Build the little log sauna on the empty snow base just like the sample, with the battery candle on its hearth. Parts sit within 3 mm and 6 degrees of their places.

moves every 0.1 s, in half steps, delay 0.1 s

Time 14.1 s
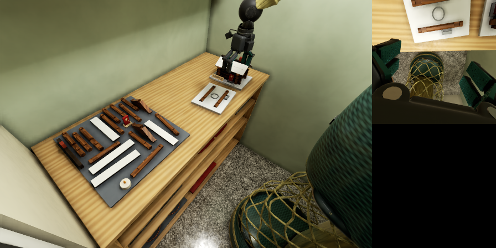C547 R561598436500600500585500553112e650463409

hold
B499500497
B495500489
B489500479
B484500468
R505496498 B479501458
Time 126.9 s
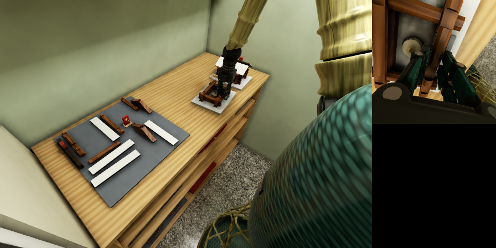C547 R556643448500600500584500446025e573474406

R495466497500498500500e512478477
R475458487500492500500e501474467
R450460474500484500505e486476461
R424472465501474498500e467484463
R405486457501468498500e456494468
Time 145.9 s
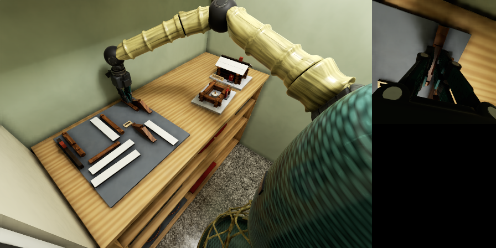C547 R423646433500600500564500577012e535544433

R499520497
R495510493
R492504489
R489504486
R490498488499502502500e494506499
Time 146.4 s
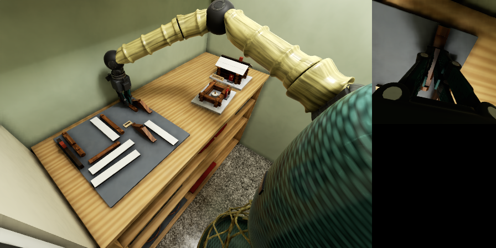C547 R421649432500600500564500577012e533546432

R495488493e502498501
R500476500e505492503
R500472500
R501476498500500500518
R505482494
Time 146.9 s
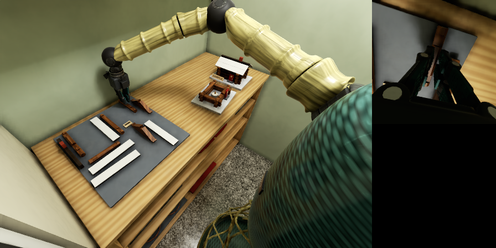C547 R420645431500600500565501576012e533545432

R509488491
R508494493
R507496495
hold
hold
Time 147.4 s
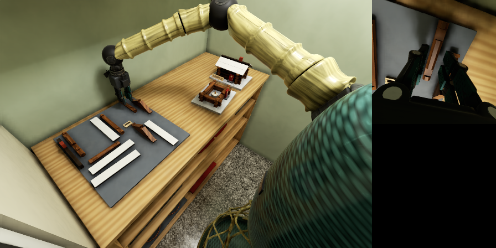C547 R422643429500600500565500576030e535542432

hold
R500512496501498498500
R500526496
R499536497
R500538500e495528504
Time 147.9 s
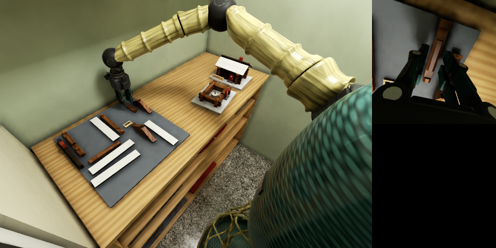C547 R422647429501600500564500577030e534544432

R503534499e497526505
R502524501e497512501
hold
R499502497
R501500498500500500491
